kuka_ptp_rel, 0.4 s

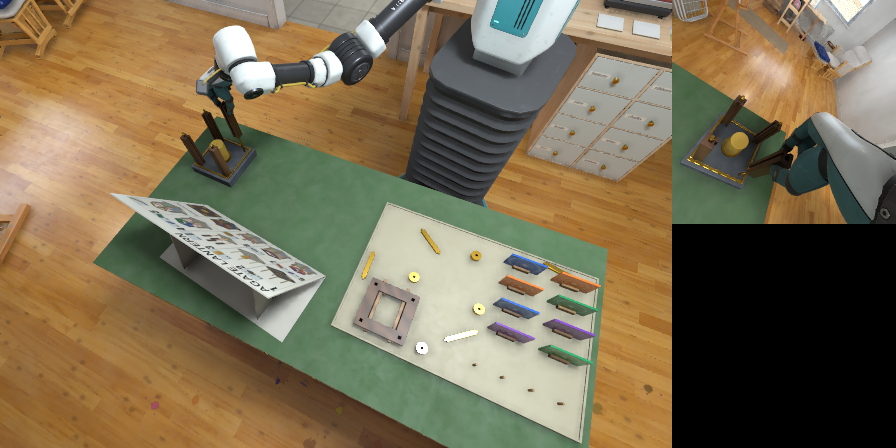R joints 51 23 64 -21 -102 61, 544 -528 204, -4 -1 -100, 9 -100 0, 6, tips 17 32 124, 16 60 126, 6 45 63, -10 43 56, -22 42 51. Torso joints 352. Base. Camera 911 135 823, -36 -30 -88, -59 81 -4

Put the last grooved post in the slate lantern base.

PTP_REL {A1 -3.97, A2 -0.71, A3 -3.23, A4 0.69, A5 5.75, A6 3.97}
GRIP(0.0)
